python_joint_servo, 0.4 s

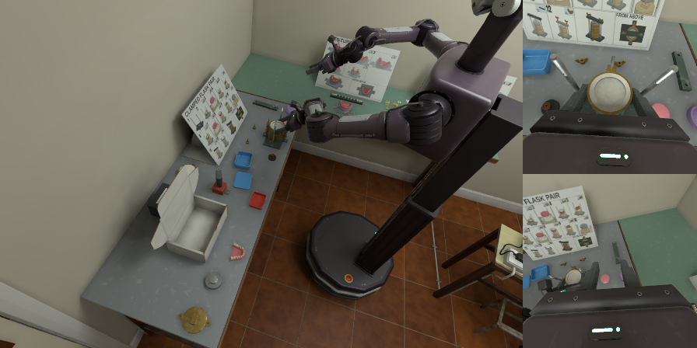R joints 81 50 -85 111 -48 -39 -60, 615 -122 325, 74 18 -64, 23 -97 0, 39. L joints 61 13 -97 68 -36 -66 -38, 623 64 85, 70 28 -66, 38 -93 0, 80. Torso joints 847. Base. Camera 69 993 1039, 35 -52 -78, -77 -64 8
right.servo_j([1.419, 0.874, -1.486, 1.933, -0.842, -0.677, -1.047])
right.gripper.move(0.039)
left.servo_j([1.059, 0.222, -1.694, 1.187, -0.624, -1.159, -0.670])
left.gripper.move(0.080)
torso.move(0.847)
base.move(0.000, 0.000, 0.000)

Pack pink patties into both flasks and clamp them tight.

right.servo_j([1.418, 0.873, -1.486, 1.931, -0.840, -0.676, -1.049])
left.servo_j([1.058, 0.215, -1.703, 1.173, -0.613, -1.152, -0.671])
left.gripper.move(0.095)
